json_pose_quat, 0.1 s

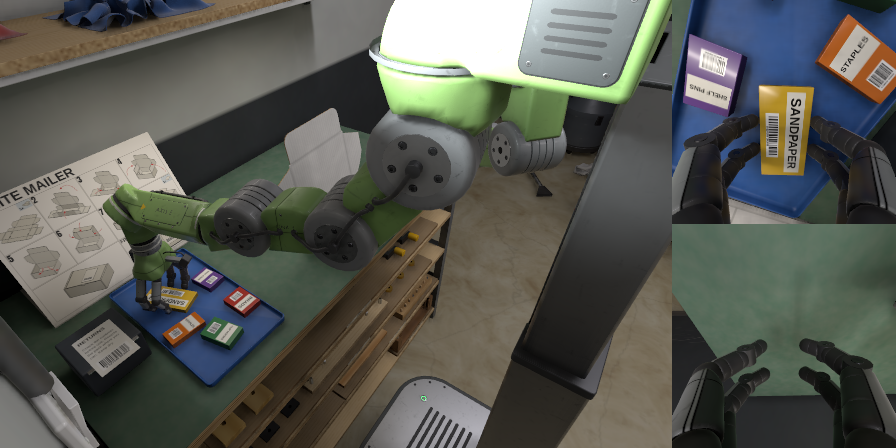R 510 -469 125, 41 1 -91, -1 100 0, 35, tips 18 -26 147, 18 25 146, -18 25 146, -18 -25 146. L 632 315 21, 0 0 -100, -42 91 0, 57, tips 18 37 147, 18 -36 147, -18 -36 146, -18 36 146. Base. Camera -83 571 727, 49 -61 -62, -79 -61 -4
{"right": {"position": [0.510, -0.469, 0.125], "rotation": [0.210, -0.005, 0.978, 0.002], "gripper": 0.035, "thumb": [0.018, -0.026, 0.147], "index": [0.018, 0.025, 0.146], "middle": [-0.018, 0.025, 0.146], "ring": [-0.018, -0.025, 0.146]}, "left": {"position": [0.632, 0.315, 0.021], "rotation": [0.002, 0.214, -0.977, -0.001], "gripper": 0.057, "thumb": [0.018, 0.037, 0.147], "index": [0.018, -0.036, 0.147], "middle": [-0.018, -0.036, 0.146], "ring": [-0.018, 0.036, 0.146]}, "base": [0.000, 0.000, 0.000]}

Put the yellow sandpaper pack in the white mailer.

{"left": {"position": [0.632, 0.316, 0.021], "gripper": 0.036, "thumb": [0.018, 0.024, 0.144], "index": [0.018, -0.019, 0.143], "middle": [-0.018, -0.019, 0.143], "ring": [-0.018, 0.019, 0.143]}}
